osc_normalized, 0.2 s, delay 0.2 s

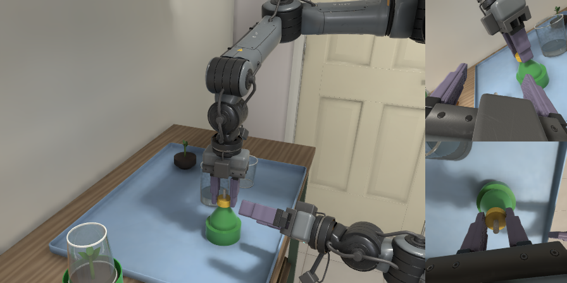R 504 -86 107, 1 0 -100, -97 25 -1, 33. L 443 18 140, 86 -51 -6, -43 -64 -64, 94. Base. Camera 525 670 590, 1 -91 -41, -100 -2 2

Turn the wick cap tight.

[0.001, -0.001, -0.008, -0.002, -0.008, -0.653, 0.41, 0.000, 0.000, 0.000, 0.000, 0.000, 0.000, -1.00, 0.000, 0.000, 0.000]
